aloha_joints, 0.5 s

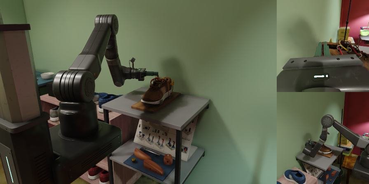R joints -22 67 81 -92 89 148, 691 14 944, 40 -92 0, -92 -40 0, 5. Torso joints 451. Base. Camera -422 -623 1253, 78 54 -32, 57 -82 -3
[-0.381, 1.177, 1.405, -1.599, 1.553, 2.584, 0.04, 0.451, 0.000, 0.000, 0.000]

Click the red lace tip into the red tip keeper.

[-0.381, 1.202, 1.399, -1.599, 1.554, 2.603, 0.00, 0.451, 0.000, 0.000, 0.000]
